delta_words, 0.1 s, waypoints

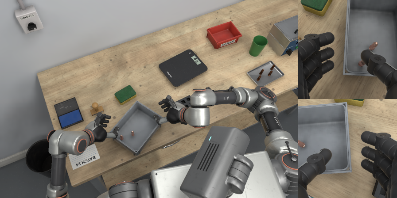R 48 1060 529, -58 68 44, 60 0 80, 42, tips 0 -32 145, 23 27 147, 0 28 146, -23 27 147. L -167 1060 462, 44 68 59, 80 0 -60, 38, tips 0 29 145, 23 -27 146, 0 -27 146, -23 -27 146. Base. Camera 1180, 0 87 49, 100 0 0

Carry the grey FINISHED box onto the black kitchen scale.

R left 20 down 35 away 16 tipaway 0 close 13t500507500i500494500m500493500r500494500 L right 12 down 35 away 19 tipaway 0 close 10t500496500i500505500m500505500r500505500 B500500500
